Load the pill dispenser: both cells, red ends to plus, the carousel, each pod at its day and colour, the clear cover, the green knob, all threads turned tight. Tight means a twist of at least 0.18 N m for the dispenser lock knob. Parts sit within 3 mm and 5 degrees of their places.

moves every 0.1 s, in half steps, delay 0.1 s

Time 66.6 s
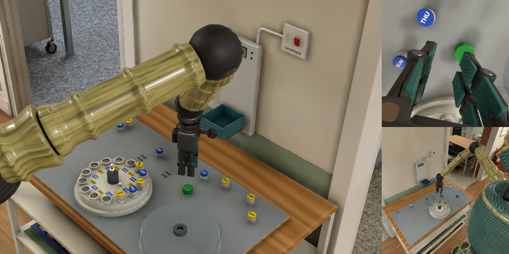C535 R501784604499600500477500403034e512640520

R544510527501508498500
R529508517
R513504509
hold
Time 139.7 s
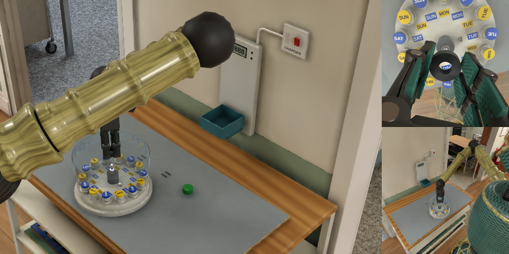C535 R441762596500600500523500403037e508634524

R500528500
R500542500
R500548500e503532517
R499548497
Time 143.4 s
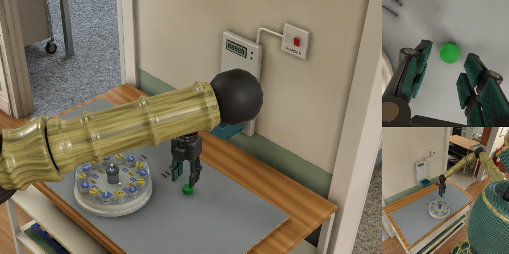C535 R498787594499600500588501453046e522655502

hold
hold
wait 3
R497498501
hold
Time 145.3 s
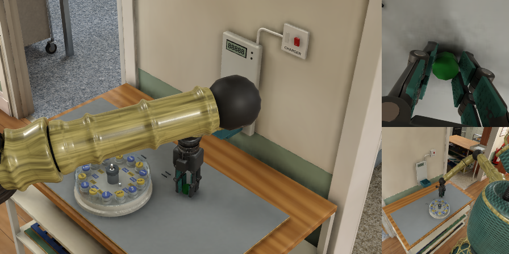C535 R499797595499600500589500454031e522661506

R500484500
R496470499
R484454499500494500500e500476486
R468444498500486500500e498472489
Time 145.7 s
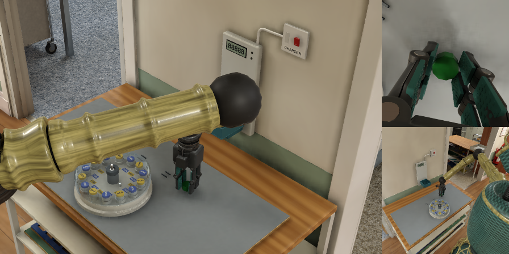C535 R499793595500600500589500454031e522659505

R451432501500474500500e496462488
R435430500500462500500e491458499
R422436498498454499500e489460505
R413446497498452499500e488466514
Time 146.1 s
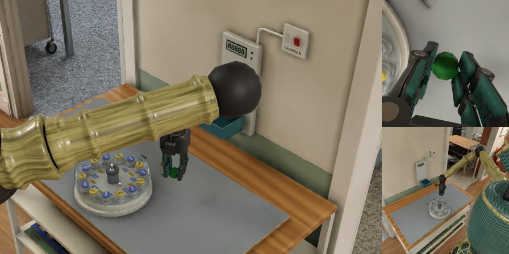C535 R487778594500600501597500475031e521651502

R408460496499454502500e487474523
R405466499499452502500e485474529
R408474496499456502500e484482535
R417480497500460500500e485484533
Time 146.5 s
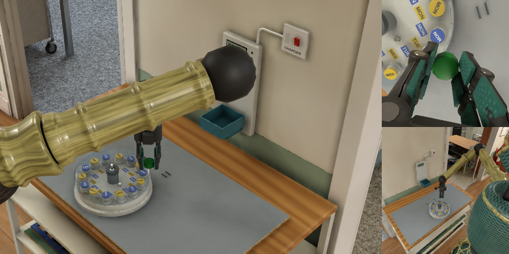C535 R467770594501600500599499511031e518644507

R431486499500466500500e486488532
R441492499499474502500e487494530
R441498499499478502500e488496533
R439502498500482500500e484498538
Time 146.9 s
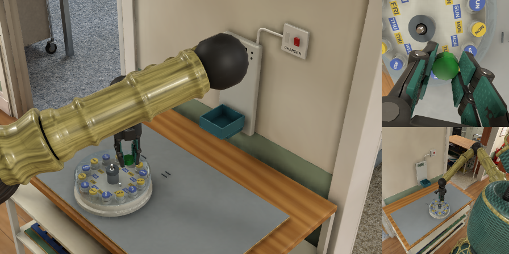C535 R453767593500600500594500533031e514642514

R448502499500490500500
R462500499499496502500
R481498499
hold
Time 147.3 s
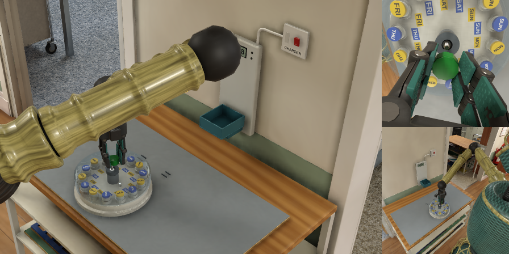C535 R443768593500600499592500540031e511641521

R500500500502500501500
hold
hold
R496502509
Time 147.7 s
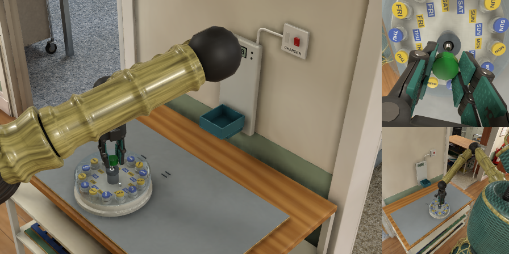C535 R443768593500600500592500540031e511641521

R492502516
R490506518
R492510512
R497512505
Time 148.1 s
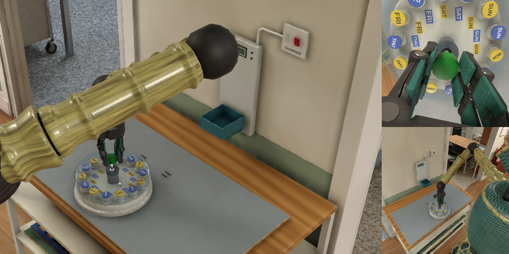C535 R441769596500600500592500540031e510641524

R499514502
R500514500e501514506
R500516500e501514506
R500514500e497510508
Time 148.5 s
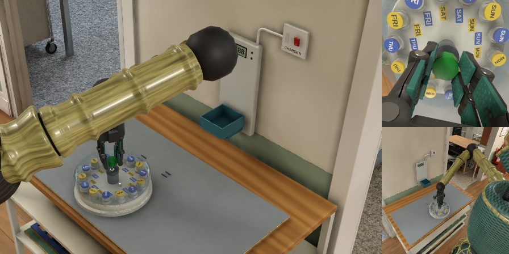C535 R441772596500600500592500540031e510643526

R498512499e497508508
R499508502e499508504
R499504502e501506503
Re503506499
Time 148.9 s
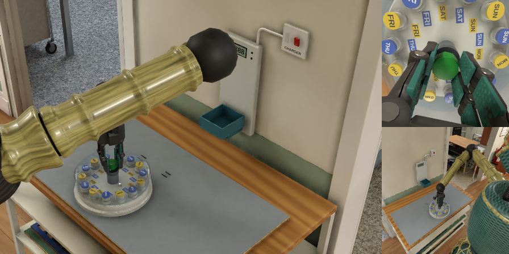C535 R441774596500600500592500540031e510645527

hold
hold
hold
R499502502500528500500
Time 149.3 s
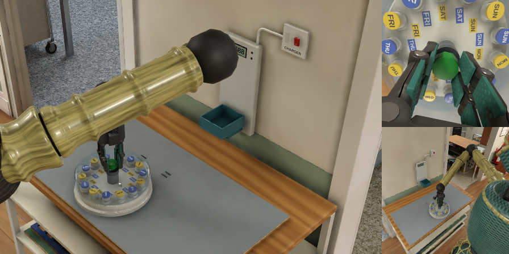C535 R441774596500600500592500540031e510646527

R499502502500558500500e499502502
R499502502500580500500e500504500
R499502502500594500500e500506500
R499502502500600500500e499506502
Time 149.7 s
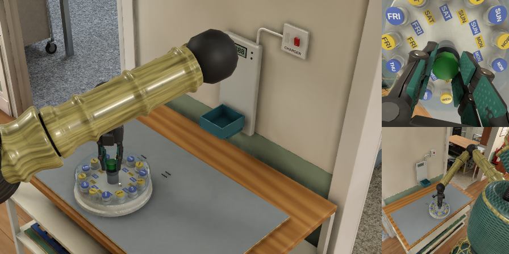C535 R441774596500600500600500496031e510646527

R500502500500602500500e499506502
R500502500498604499500e502506501
R500502500498604499500e502508501
R500502500498602499500
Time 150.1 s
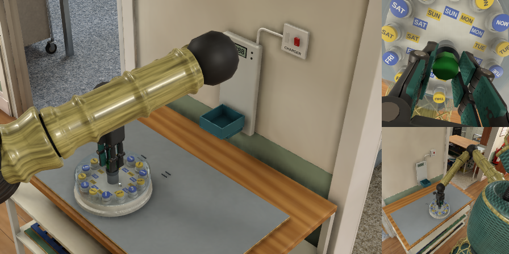C535 R441774596500600500570501428031e511646526

R500502500498604499500e502506501
R500502500498604499500
R500502500498602499500e502506501
R500502500497602501500
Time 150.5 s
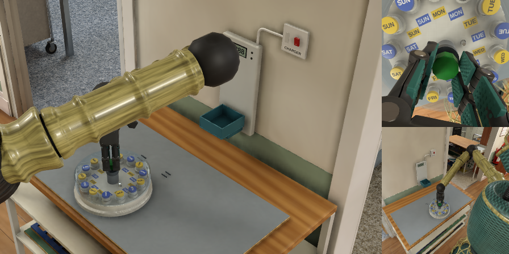C535 R441774596500600501500501400031e511647526

R500502500499600502500e500508500
R500502500497602501500e503510499
R500502500497602501500
R500502500499600502500e500508500
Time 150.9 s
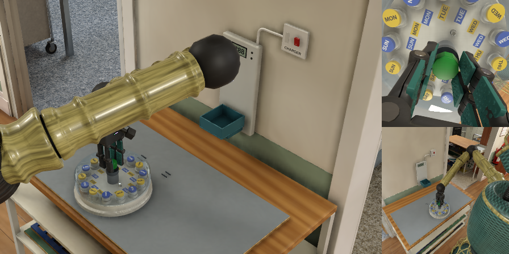C535 R441774596500600501431501427031e511648526

R500502500499602502500e506512494
R500502500499604502500e505514496
R500502500499602502500e505510496
R500502500499602502500e503510495
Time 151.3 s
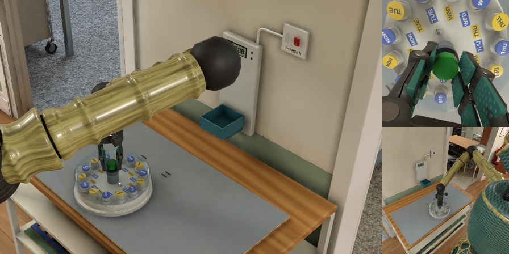C535 R441774596501600500400501495031e512649526

R500504500499600502500e502508497
R500504500500602500500e505510496
R500504500500602500500
R500504500502602501500e507510493
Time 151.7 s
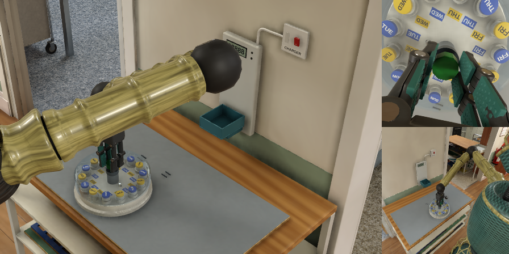C535 R441774596501600500424500565031e512650525

R500504500500602500500
R500504500500602500500e506512494
R500504500500602500500
R500504500500590500500e506512494
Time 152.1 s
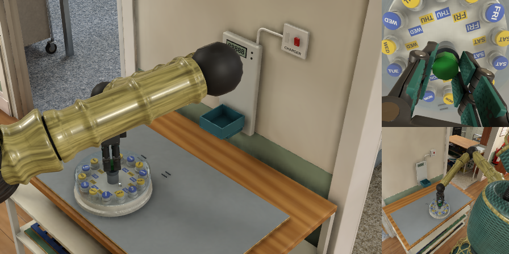C535 R441774596500600500489500599031e513652524

R500504500500572500500
R500504500500546500500
hold
hold
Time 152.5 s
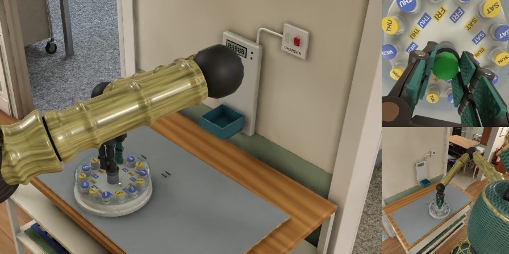C535 R441774596500600500534500594031e513653524

R500504500500500500510
hold
hold
hold
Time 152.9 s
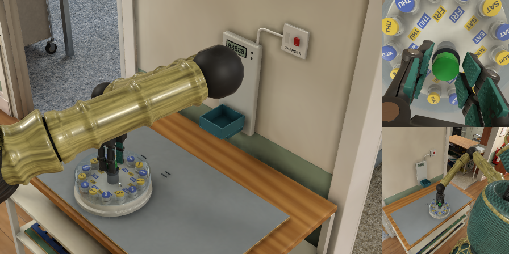C535 R441775596500600500534500594041e514653524

hold
R497498501500482500500e501502498
R499498502500454500500
R500500500500428500500e501496498
R500498500502410501500
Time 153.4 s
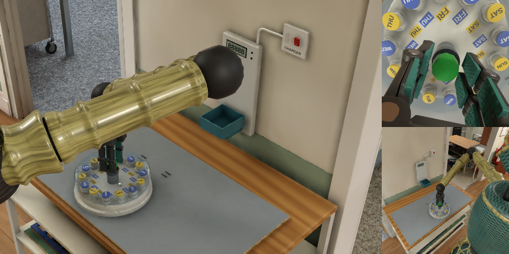C535 R441775596500600500519500598041e513653524

R498500499502400501500e496494502
R500500500500398500500e499494502
R500500500500398500500
R499500502500398500500e497494505
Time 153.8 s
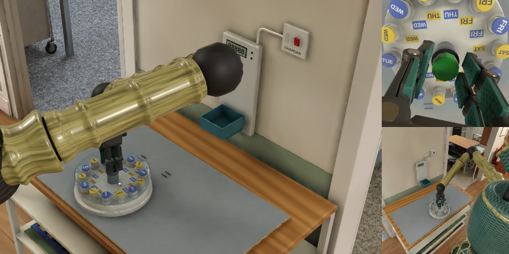C535 R441775596500600500450500587041e513652524

R497500501500396500500
R500500500500396500500e499496502
R500498500500396500500
R500500500500398500500e499496502
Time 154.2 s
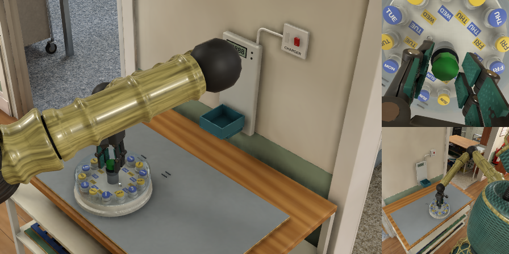C535 R441775596500600500404500527041e512650525

R499500502500398500500
R500500500500398500500e500496500
R500498500502396501500
R498500499502398501500e497496501
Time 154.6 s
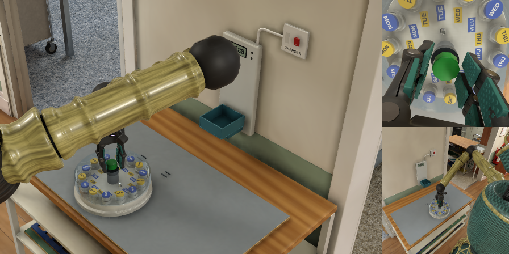C535 R441775596500600500412500453041e512649526

R498500499500398500500e499498502
R498500499500398500500
R499500502500396500500e498494503
R499500502500398500500e499498502
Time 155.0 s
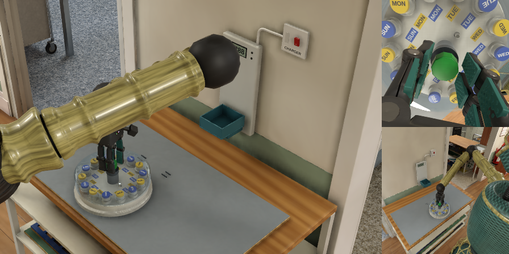C535 R441775596500600500470500405041e511648526

R500500500500398500500e500500500
R500498500500398500500
R498500499500396500500e499494502
R499500502502398501500
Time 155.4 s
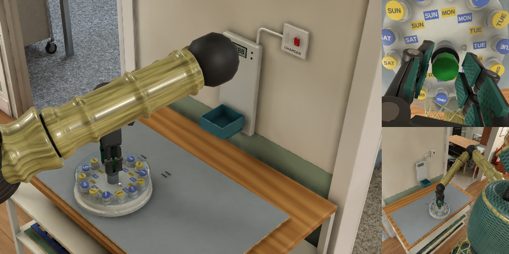C535 R441775596500600500544500410041e510647527

R500500500502398501500e498496499
R500498500500396500500e500500500
R500498500500398500500
R499500502500398500500e498494503
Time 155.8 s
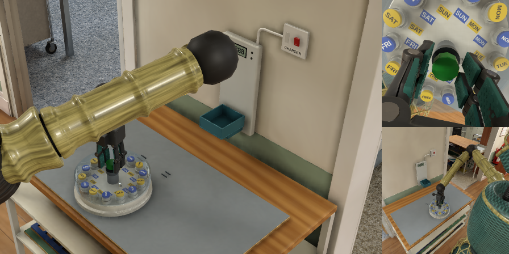C535 R441775596500600500594500466041e510646527

R500500500500402500500
R500500500500420500500e500498500
R500498500500444500481
R498500499500472500500
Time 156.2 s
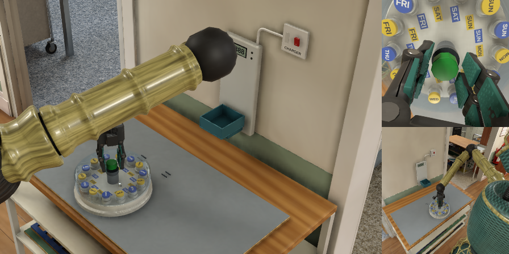C535 R441775596500600500594500535041e510645528

hold
R499500502500498500500
R500500500500508500500
R500500500500534500500e502506497
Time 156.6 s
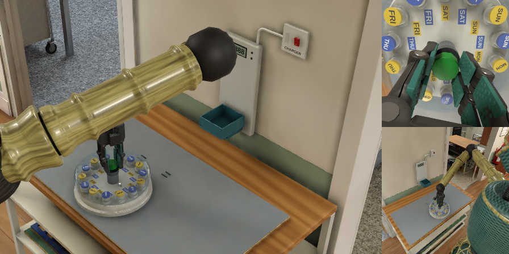C535 R441775596500600500588500547031e509645528

R500500500500562500500
R500500500500586500500e500506500
R499500502500598500500e504508498
R499500502500604500500
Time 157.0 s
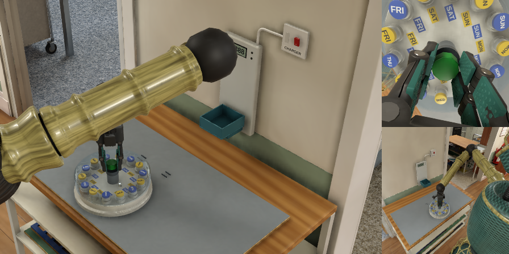C535 R441775596500600500600500507031e510645527

R500500500500604500500e500504500
R500500500500602500500e502506497
R500500500500602500500e501508498
R500500500498604499500e503508499
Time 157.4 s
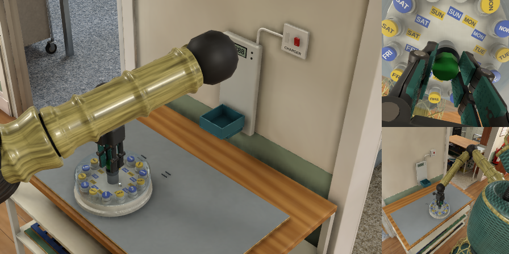C535 R441775596500600500576500435031e510646527

R500500500498606499500
R500500500498604499500e503506499
R500502500498604499500
R500502500498602499500e503506499
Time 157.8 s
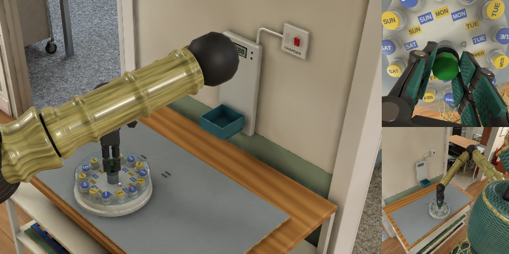C535 R441775596500600500509500400031e511648526

R500502500498602499500
R500502500500604500500e501506498
R500502500500604500500e505508496
R500502500499604502500
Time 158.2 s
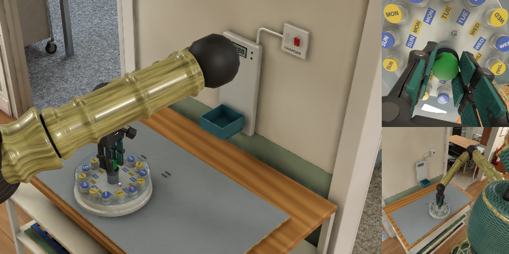C535 R441775596500600501437501422031e511648526

R500502500499604502500e500508500
R500502500499602502500e503512495
R500502500499604502500e506512494
R500502500500604500500e504510498
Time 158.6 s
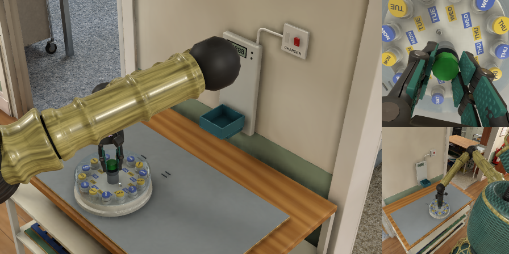C535 R441775596500600500401500489031e512650525

R500502500500602500500
R500502500499604502500e502510497
R500502500500604500500e506514494
R500502500500604500500
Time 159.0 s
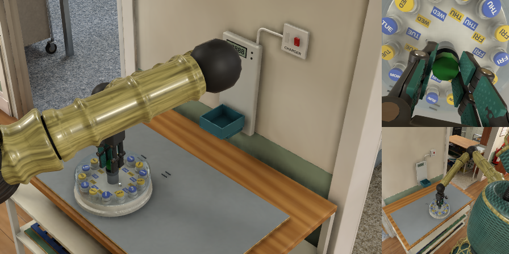C535 R441775596500600500421500561031e512651525

R500502500500600500500e505508496
R500502500500584500500
R500502500500564500500
R500502500500536500500e501506498
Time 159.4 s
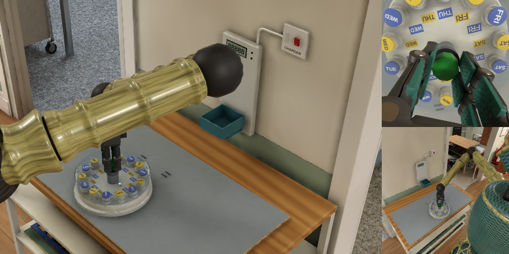C535 R441775596500600500480500598031e513653524

hold
hold
hold
R500502500500500500510
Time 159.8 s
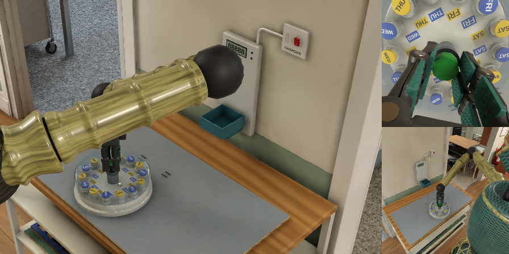C535 R441775596500600500496500600031e513653524

hold
hold
R497498501
R497498501500484500500
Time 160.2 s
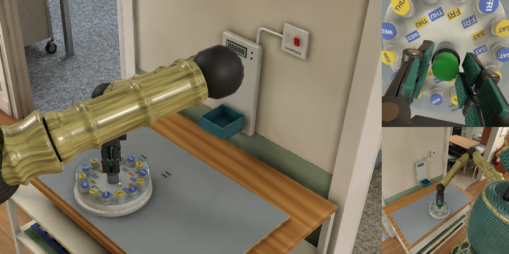C535 R441775596500600500497500600041e513653524

R500498500500456500500
R500500500500430500500e499496502
R498500499500410500500
R500500500500400500500e499496502
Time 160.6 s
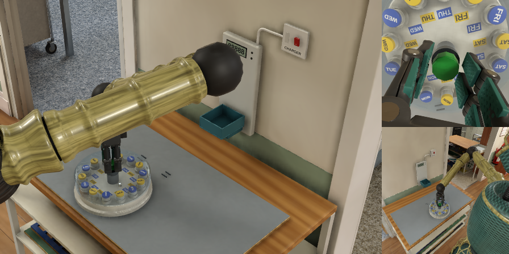C535 R441775596500600500468500595041e513652524

R499500502500396500500
R499500502500396500500e498496503
R499498502500396500500
R500500500500396500500e500496500
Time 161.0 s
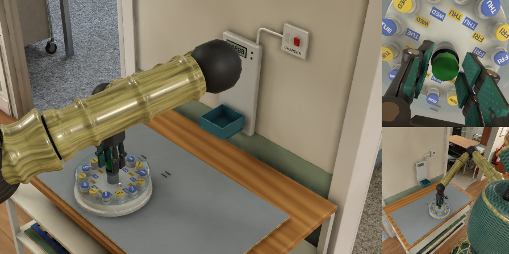C535 R441775596500600500411500546041e512651525

R498500499500396500500
R498500499500398500500e500496500
R500498500500396500500
R500500500500396500500e496494502
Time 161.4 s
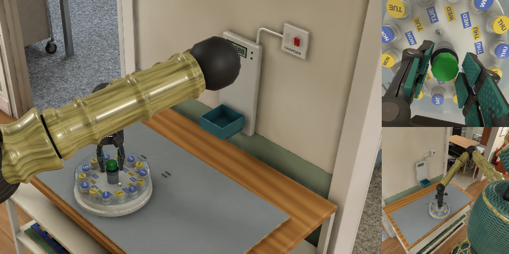C535 R441775596500600500404500471041e512650526

R500500500500396500500e500496500
R500500500500396500500
R499498502500396500500e499494502
R497500501500398500500
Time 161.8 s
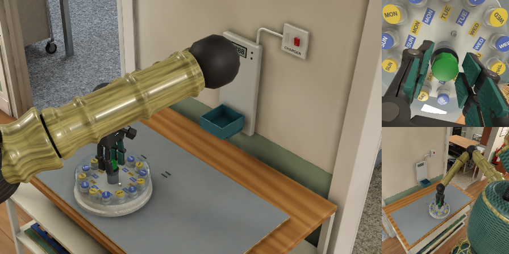C535 R441775596500600500453500412041e511648527

R498500499500396500500e500498500
R500498500500398500500
R500500500500396500500e500498500
R499500502500396500500
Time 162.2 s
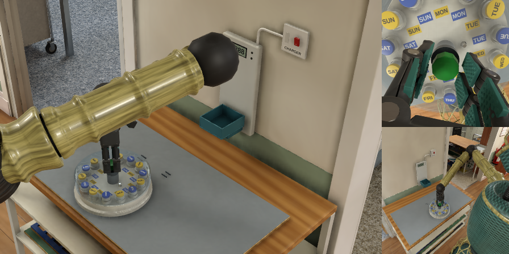C535 R441775596500600500528500404041e510647527

R500500500499396502500e496496502
R500500500500398500500e501500498
R500500500502398501500
R500498500500396500500e500496500
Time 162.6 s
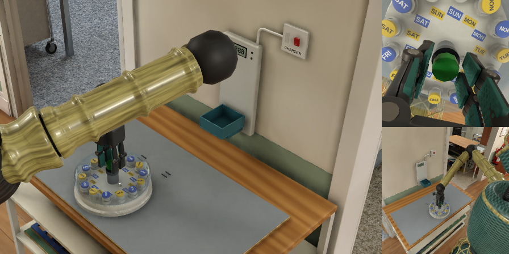C535 R441775596500600500587500451041e510647527

R500498500500396500500
R497500501500406500500e499498502
R499500502500422500500
R500500500500444500481
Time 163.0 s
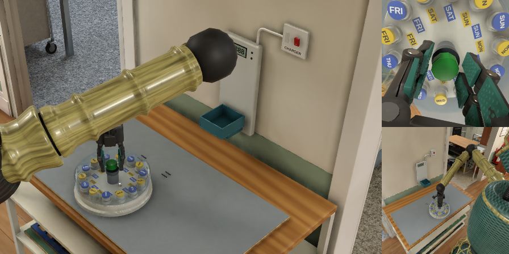C535 R441775596500600500597500523041e510646528

R500498500500472500500
hold
hold
R500500500500512500500
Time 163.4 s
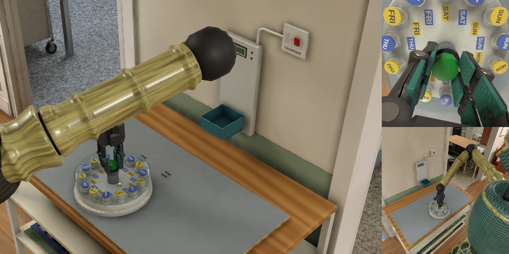C535 R441775596500600500588500548030e509645528

R500500500500538500500e501504498
R500500500500564500500e506510494
R500500500500586500500
R498500499500598500500e500502500
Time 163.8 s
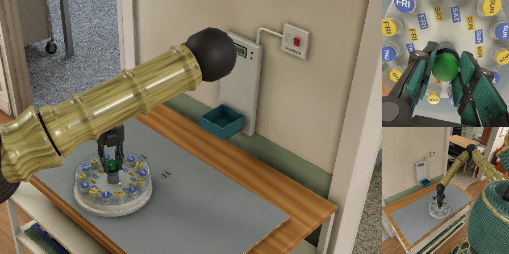C535 R441775596500600500597500523030e510646528

R498500499500602500500e502506497
R498500499500604500500e506510494
R498500499500602500500
R498500499500602500500e500504500
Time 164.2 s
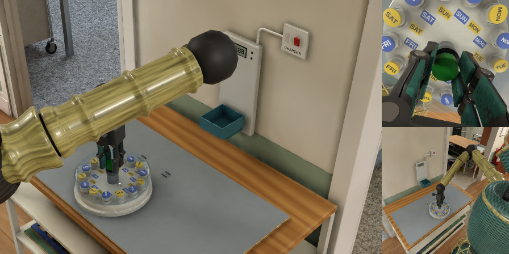C535 R441775596500600500587500451030e510647527

R498500499500602500500
R498500499500602500500e501506498
R497500501500602500500e504508498
R497500501500602500500
